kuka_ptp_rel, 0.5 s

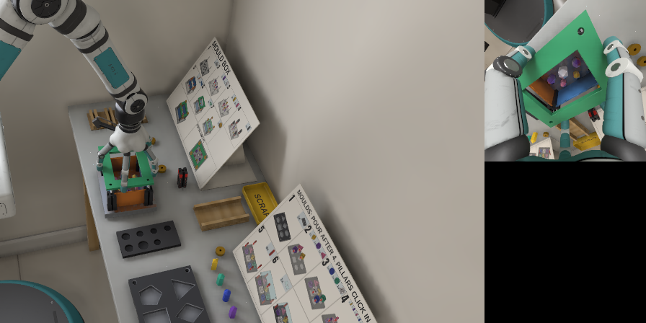R joints -16 33 122 1 25 19, 477 118 123, 0 0 -100, 100 -8 0, 139, tips 0 -81 147, 90 -29 145, 45 60 147, -45 61 147, -90 -29 145. Torso joints 780. Base. Camera 204 -952 1335, 36 60 -72, 92 -36 15

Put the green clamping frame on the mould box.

PTP_REL {A1 0.01, A2 1.83, A3 -0.69, A4 0.04, A5 -1.15, A6 -0.06}
GRIP(123.7)
SET_ring({ring_x -1.0, ring_y -0.1, ring_z 0.0})
